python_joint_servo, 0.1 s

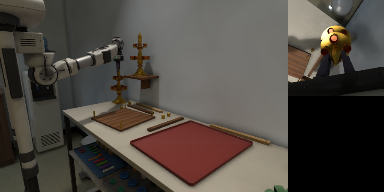R joints -4 102 -78 44 90 -107 92, 838 299 263, 0 1 -100, 68 73 0, 29. Torso joints 600. Base. Camera 58 -953 387, 62 75 -22, 77 -64 -1
arm.servo_j([-0.072, 1.778, -1.358, 0.768, 1.570, -1.864, 1.611])
arm.gripper.move(0.029)
torso.move(0.600)
base.move(0.000, 0.000, 0.000)

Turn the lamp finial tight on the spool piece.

arm.servo_j([-0.085, 1.798, -1.350, 0.739, 1.569, -1.882, 1.606])
arm.gripper.move(0.044)
